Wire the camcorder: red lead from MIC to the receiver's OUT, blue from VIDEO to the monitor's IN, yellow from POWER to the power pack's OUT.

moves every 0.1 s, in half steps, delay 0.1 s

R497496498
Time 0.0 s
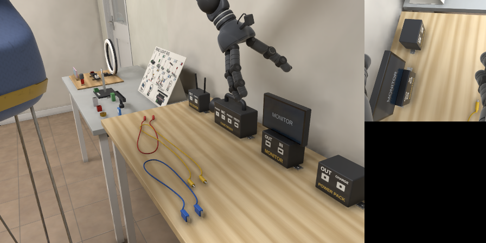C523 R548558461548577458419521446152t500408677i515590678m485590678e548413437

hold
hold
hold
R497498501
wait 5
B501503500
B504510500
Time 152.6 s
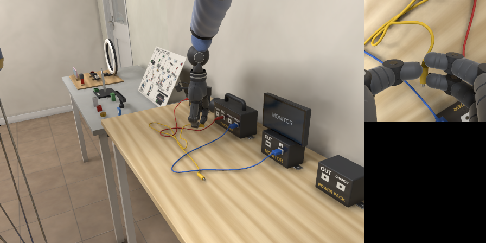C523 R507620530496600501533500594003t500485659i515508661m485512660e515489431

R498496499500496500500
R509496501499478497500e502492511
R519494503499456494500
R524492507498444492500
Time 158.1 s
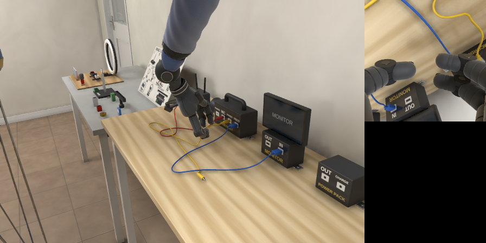C523 R512613501547586520524466591024t500476658i515522660m485522660e508479393

R474504409508554524500
R475510414502552530500
R479516419497550537500
R482520426495548540500
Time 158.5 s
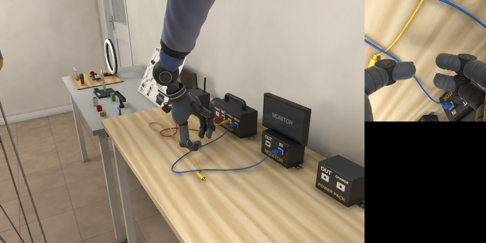C523 R507616482533594507563472573024t500476658i515522660m485522660e506475385

R485520432494546542500
R484524437499542542500
R486530441501540539500
R490534460502526526500
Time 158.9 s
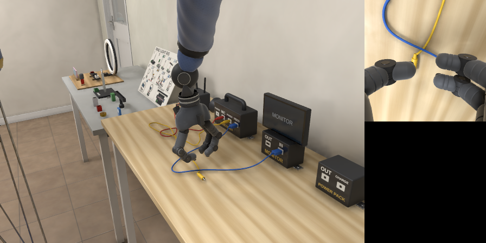C523 R503622468506600500587495549024t500476658i515522660m485522660e503471380

R495532485
R499520497499502504500
R497506501499500502500
hold
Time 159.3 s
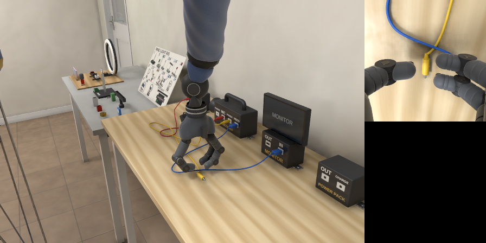C523 R503627466500600500590500545024t500476658i515522660m485522660e504472381

hold
R501512491500498500500
R503528488
R500528493500498500500
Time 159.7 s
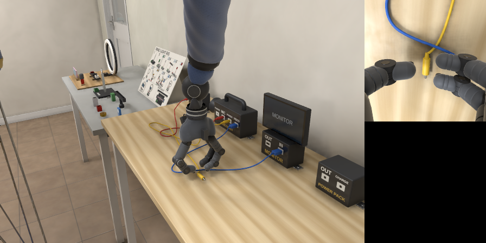C523 R503631464500600500589500546024t500476658i515522660m485522660e504473381

R497522501
R495512504
R493504507
R493500507
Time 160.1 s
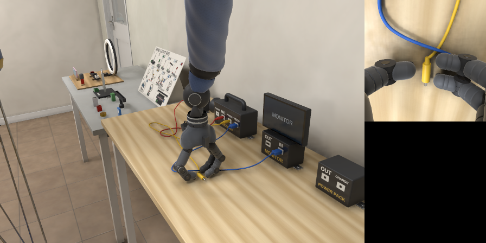C523 R503634465500600500589500546024t500476658i515522660m485522660e505475383

hold
hold
Rt500506500i500496500m500496500
Rt500507500
